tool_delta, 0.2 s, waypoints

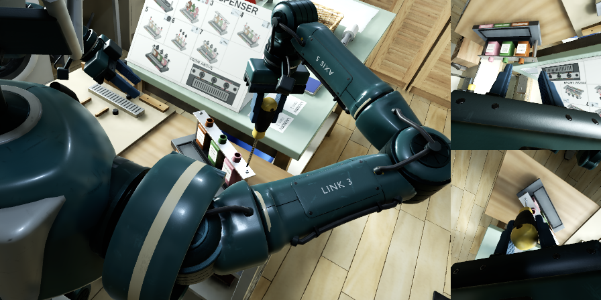R 155 446 580, 0 100 -1, -98 -1 -19, 33. L -136 515 722, 71 70 10, -14 0 99, 45. Base. Camera 1536, 11 69 72, 99 -16 0

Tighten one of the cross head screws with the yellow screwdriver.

R500499501500500499467 L500500500 B500500500
